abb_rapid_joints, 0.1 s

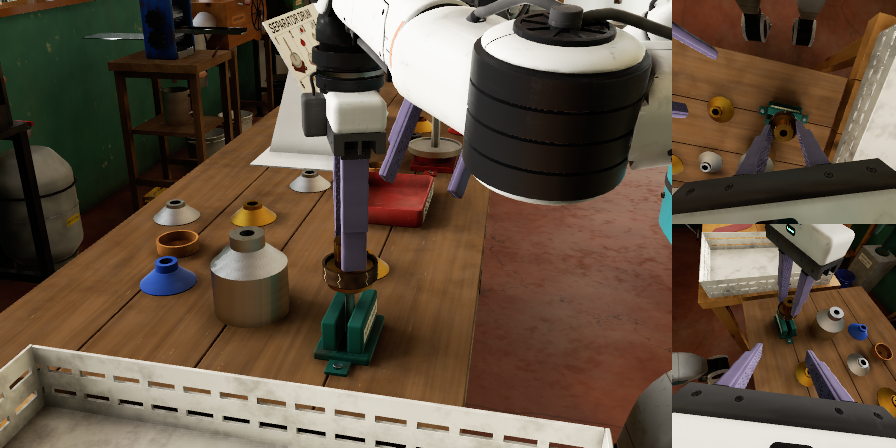R joints 39 37 -27 133 -112 93 5, 410 -76 145, 32 56 -77, 87 -49 0, 80. L joints 88 18 -80 86 -93 99 81, 483 53 114, 0 1 -100, -23 97 0, 44. Torso joints 309. Base. Camera 422 683 416, 11 -91 -40, -99 -11 -1
T_ROB_R: MoveAbsJ [38.6,36.8,-27.5,133.3,-112.1,92.8,4.7], vmax, fine, tool0;
T_ROB_R: g_MoveTo 79.8;
T_ROB_L: MoveAbsJ [88.1,18.0,-80.4,85.9,-92.7,99.1,80.8], vmax, fine, tool0;
T_ROB_L: g_MoveTo 44.1;
Set_torso [308.7];
Set_base [0.0,0.0,0.0];

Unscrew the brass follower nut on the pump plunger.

T_ROB_L: MoveAbsJ [88.4,18.2,-80.7,86.1,-92.5,98.7,54.3], vmax, fine, tool0;
Set_base [-0.1,0.0,0.0];
